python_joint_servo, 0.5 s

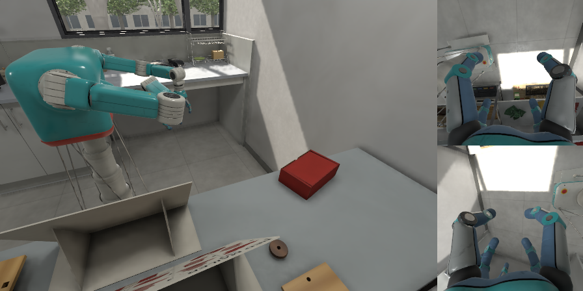R joints 70 34 -74 121 54 -97 -31, 395 -90 149, 37 -5 -93, -58 77 -27, 66, tips 0 -40 123, 40 0 123, 0 40 123, -39 0 123. L joints 67 30 -62 84 -109 93 99, 489 114 121, 0 1 -100, 80 60 1, 112, tips 0 63 123, 63 0 123, 0 -63 123, -62 0 123. Torso joints 497. Base. Camera 215 -1011 630, 35 75 -57, 91 -43 0
right.servo_j([1.227, 0.597, -1.295, 2.110, 0.938, -1.692, -0.548])
right.gripper.move(0.066)
right.move_thumb(0.000, -0.040, 0.123)
right.move_index(0.040, 0.000, 0.123)
right.move_middle(0.000, 0.040, 0.123)
right.move_ring(-0.039, 0.000, 0.123)
left.servo_j([1.166, 0.523, -1.081, 1.464, -1.905, 1.629, 1.737])
left.gripper.move(0.112)
left.move_thumb(0.000, 0.063, 0.123)
left.move_index(0.063, 0.000, 0.123)
left.move_middle(0.000, -0.063, 0.123)
left.move_ring(-0.062, 0.000, 0.123)
torso.move(0.497)
base.move(0.000, 0.000, 0.000)

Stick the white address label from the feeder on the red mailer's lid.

right.servo_j([1.225, 0.601, -1.294, 2.116, 0.938, -1.697, -0.539])
right.move_thumb(0.000, -0.039, 0.123)
right.move_ring(-0.040, 0.000, 0.123)
left.servo_j([1.167, 0.518, -1.082, 1.461, -1.906, 1.629, 1.738])
left.move_ring(-0.063, 0.000, 0.123)
base.move(-0.018, 0.009, -0.149)
